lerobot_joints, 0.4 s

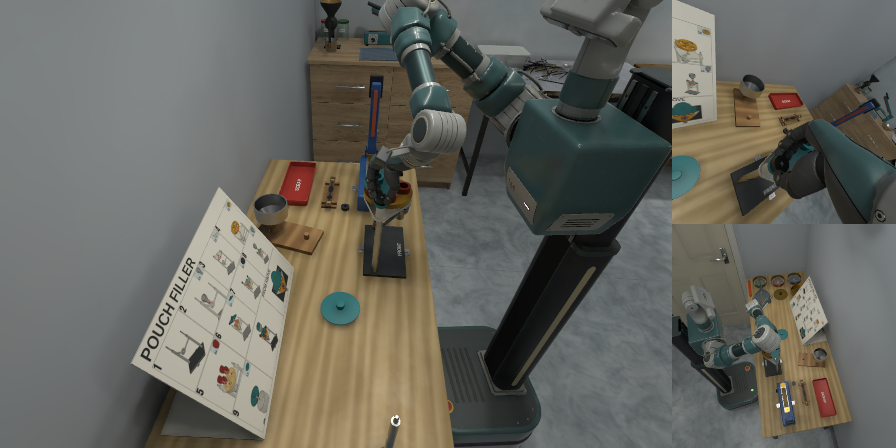R joints 127 16 -111 125 -78 98 -22, 387 -31 255, 1 0 -100, 51 -86 0, 18, tips 12 31 124, 25 62 125, 7 65 125, -10 41 58, -21 41 52. Torso joints 635. Base. Camera 513 618 734, -3 -76 -65, -100 3 0
{"j1.pos": 127.2, "j2.pos": 15.9, "j3.pos": -110.6, "j4.pos": 124.8, "j5.pos": -78.3, "j6.pos": 98.5, "j7.pos": -21.9, "grip.pos": 18, "thumb_x.pos": 12.5, "thumb_y.pos": 31.3, "thumb_z.pos": 123.8, "index_x.pos": 24.9, "index_y.pos": 62.1, "index_z.pos": 124.9, "middle_x.pos": 6.5, "middle_y.pos": 65.5, "middle_z.pos": 125.1, "ring_x.pos": -9.6, "ring_y.pos": 41.0, "ring_z.pos": 57.8, "little_x.pos": -21.5, "little_y.pos": 40.8, "little_z.pos": 52.4, "t1.pos": 635.2, "forward.pos": 0.0, "left.pos": 0.0, "turn_left.pos": 0.0}

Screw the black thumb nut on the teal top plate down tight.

{"j1.pos": 127.1, "j2.pos": 13.4, "j3.pos": -112.5, "j4.pos": 119.0, "j5.pos": -70.1, "j6.pos": 100.2, "j7.pos": -11.8, "grip.pos": 2, "thumb_x.pos": 20.9, "thumb_y.pos": 65.1, "thumb_z.pos": 108.9, "index_x.pos": 21.5, "index_y.pos": 47.3, "index_z.pos": 118.9, "middle_x.pos": 5.5, "middle_y.pos": 46.9, "middle_z.pos": 117.1, "ring_x.pos": -10.1, "ring_y.pos": 41.8, "ring_z.pos": 56.6, "little_x.pos": -21.3, "little_y.pos": 41.0, "little_z.pos": 51.8, "t1.pos": 634.9, "forward.pos": -0.2, "left.pos": -0.1, "turn_left.pos": 0.0}
